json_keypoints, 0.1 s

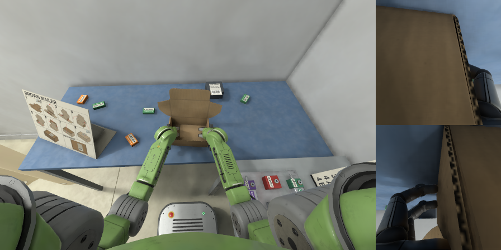R 556 -140 21, 63 0 -78, 1 100 1, 6, tips 19 -7 127, 18 15 127, -18 13 128, -18 -9 129. L 568 90 21, 61 1 -79, 1 100 2, 5, tips 18 15 129, 18 -7 127, -18 -9 127, -18 13 129. Base. Head -2 56. Camera 101 -2 773, 56 -2 -83, -3 -100 0
{"right": {"points": [480.9, -140.2, 115.1, 555.8, -153.2, 21.3, 556.1, -127.5, 21.5], "thumb": [18.7, -6.7, 126.6], "index": [18.4, 15.0, 127.5], "middle": [-18.4, 13.1, 128.2], "ring": [-18.4, -8.6, 129.5]}, "left": {"points": [494.7, 88.6, 115.7, 568.1, 102.2, 20.9, 567.8, 76.9, 20.4], "thumb": [17.7, 14.7, 128.8], "index": [18.4, -6.7, 126.6], "middle": [-18.4, -8.6, 127.4], "ring": [-18.4, 12.9, 128.8]}, "base": [0.0, 0.0, 0.000], "head": [-0.033, 0.978]}

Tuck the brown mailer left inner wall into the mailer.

{"right": {"points": [479.9, -140.2, 106.9, 554.7, -150.5, 13.0, 554.6, -130.1, 12.9], "thumb": [18.7, -6.7, 127.6], "index": [18.4, 4.9, 122.6], "middle": [-18.4, 5.4, 123.9], "ring": [-18.4, 8.4, 119.7]}, "left": {"points": [504.0, 94.1, 117.8, 578.6, 98.5, 23.4, 577.1, 78.5, 23.4], "thumb": [18.7, 6.7, 124.7], "index": [18.4, -1.4, 123.6], "middle": [-18.4, -0.7, 122.6], "ring": [-18.4, -0.2, 121.9]}, "base": [-0.1, 0.0, 0.001]}
